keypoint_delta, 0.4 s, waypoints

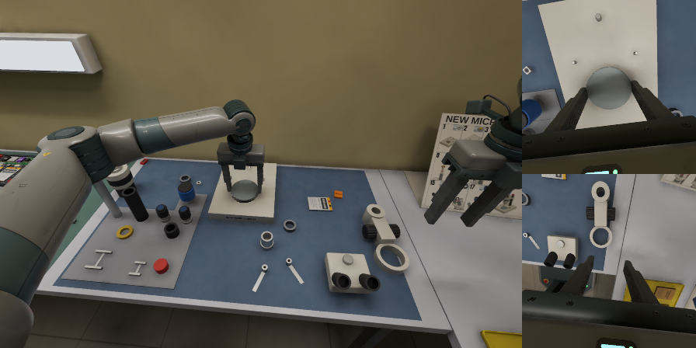R 375 366 289, 0 100 0, 100 0 -9, 60. L -55 527 539, 1 100 7, 100 0 -8, 88. Base. Camera 579, 0 66 75, 100 0 0

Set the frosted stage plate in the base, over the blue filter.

R500500500 L500508499489500502509500500 B500500500
